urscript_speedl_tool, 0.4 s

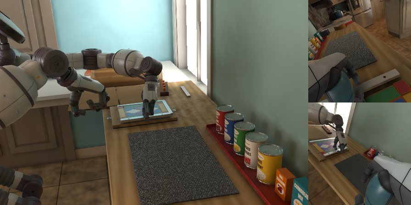R -242 420 1040, -8 98 15, 86 -1 51, 18, tips 24 31 134, 25 86 135, 9 54 92. L -76 609 1426, -19 98 -4, -20 0 98, 5, tips 24 -39 134, 27 -73 136, 9 -56 79. Camera 641, -2 35 94, 100 6 0

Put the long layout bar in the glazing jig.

speedl(in_tool([0.000, 0.000, 0.000, 0.00, 0.00, 0.00]), a=5) # right
rq_move(214) # right
set_thumb([0.000, 0.000, 0.000]) # right
set_index([0.000, 0.000, 0.000]) # right
set_middle([0.000, 0.000, 0.000]) # right
speedl(in_tool([-0.003, 0.011, 0.010, 0.00, 0.01, 0.00]), a=5) # left
rq_move(255) # left
set_thumb([0.000, 0.000, 0.000]) # left
set_index([0.000, 0.000, 0.000]) # left
set_middle([0.000, 0.000, 0.000]) # left
